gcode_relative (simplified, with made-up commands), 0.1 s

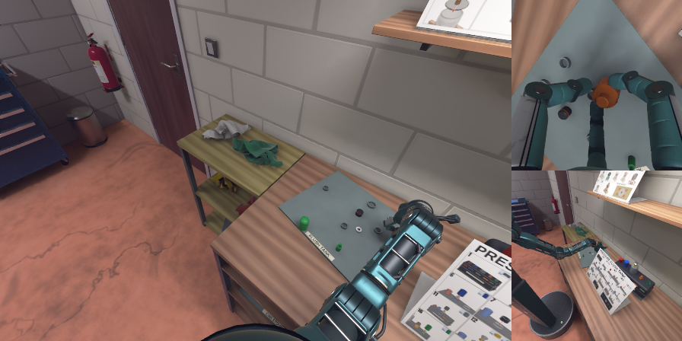R 506 -479 88, 26 -23 -94, -72 60 -34, 27, tips 0 -15 150, 22 13 152, -22 13 152. Base. Camera 111 -1 745, 71 0 -70, 0 -100 0

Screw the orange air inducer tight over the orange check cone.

G91 G1 X9.3 Y16.5 Z12.9 A0.4 B0.0 C2.1 S12.7
